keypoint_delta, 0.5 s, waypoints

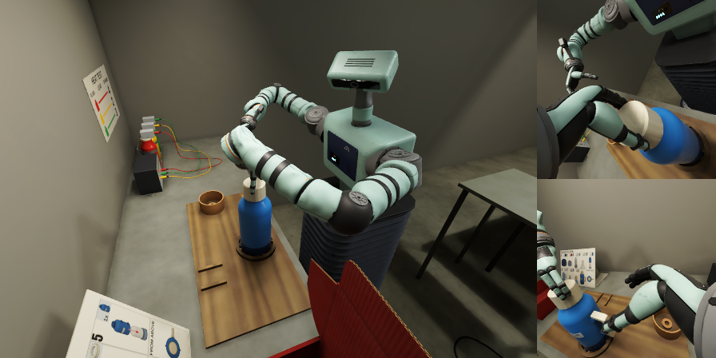R -92 397 821, 29 56 -78, -94 1 -34, 73, tips 12 -4 105, 18 82 105, 4 82 105. L -39 420 627, 1 100 2, -13 2 -99, 64, tips 12 0 106, 17 -76 108, 3 -76 106. Base. Camera 707, 0 54 84, 100 -1 0

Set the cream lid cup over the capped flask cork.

R500500499505500502496500498t500499500i500501500m500501500 L499500501499499488502500509t500506499i500495499m500492500 B500500501
